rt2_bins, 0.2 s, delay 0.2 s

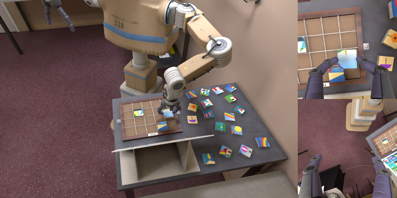R 352 -209 434, 0 0 -100, 0 100 0, 126, tips 0 -74 146, 0 74 147. L 313 347 57, -20 -13 -97, -56 83 1, 45, tips 0 31 145, 0 -31 146. Base. Camera 893 550 860, -58 -32 -75, -47 88 -1

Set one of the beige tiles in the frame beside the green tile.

0 128 128 128 128 128 128 0 128 128 128 128 128 128 152 97 125 129 128 132 193 128 128 128 128 128 128 128 128 128
